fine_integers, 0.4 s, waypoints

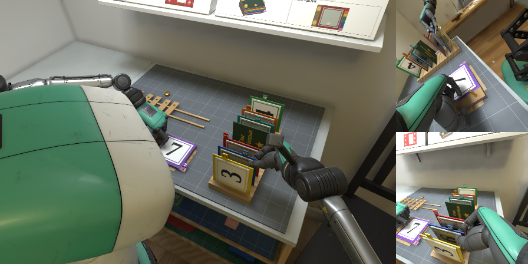R 473 26 143, -29 61 -74, 90 43 0, 0, tips 15 38 124, 16 54 126, 6 44 73, -10 40 65, -21 39 59. L 349 347 27, -3 -2 -100, -42 91 0, 13, tips 17 -27 107, 18 -65 108, 6 -45 63, -10 -43 56, -22 -41 51. Base. Camera 142 -237 667, 38 59 -71, 81 -59 -6
47308,2616,14305,-13219,-20918,-5091,0,1548,3781,12443,1645,5366,12608,577,4399,7324,-978,4028,6545,-2143,3920,5930,34919,34666,2716,6756,-30323,139,1323,1744,-2678,10699,1760,-6541,10822,632,-4460,6297,-1001,-4278,5568,-2211,-4139,5093,0,0,0

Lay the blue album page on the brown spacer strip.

47326,2628,14386,-13225,-20921,-5080,0,1646,5144,11970,1855,4124,12049,619,4398,6910,-975,4026,6121,-1989,3924,5442,35255,34958,5305,6764,-30300,144,2051,1644,-2180,10748,1660,-7138,10822,632,-4441,7017,-995,-4072,6312,-2123,-3942,5586,3,-5,-3
